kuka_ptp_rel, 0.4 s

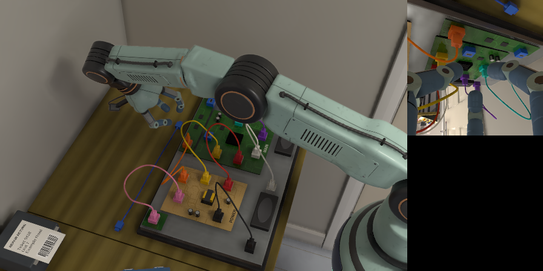R joints 8 65 38 -23 98 89, 569 -179 969, -46 -34 -82, 1 -93 37, 31, tips 0 -24 147, 21 12 146, -21 12 147. Torso joints 306. Base. Camera 212 622 1907, 20 -61 -76, -95 -32 0

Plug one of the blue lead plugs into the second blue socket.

PTP_REL {A1 -0.54, A2 -1.22, A3 3.60, A4 -4.07, A5 -2.75, A6 -25.38}
GRIP(31.8)
